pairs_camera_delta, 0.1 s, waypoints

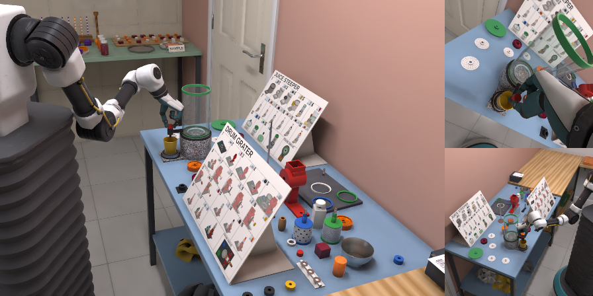R -200 -89 1677, -17 90 41, 92 -1 40, 5, tips 16 35 123, 15 64 125, 7 45 63, -10 43 57, -22 42 52. Base. Camera 822, 4 -89 -45

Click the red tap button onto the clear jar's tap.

position x=-1 y=+20 z=+5 rotation rx=-1.4 ry=-0.6 rz=+1.2 grip=-5 thumb thumb_x=+6 thumb_y=+41 thumb_z=-25 index index_x=+10 index_y=-44 index_z=-27 middle middle_x=+0 middle_y=+0 middle_z=-1 ring ring_x=+0 ring_y=+0 ring_z=+0 little little_x=+0 little_y=+0 little_z=-1 | base forward=+0 left=+0 turn_left=+0.0
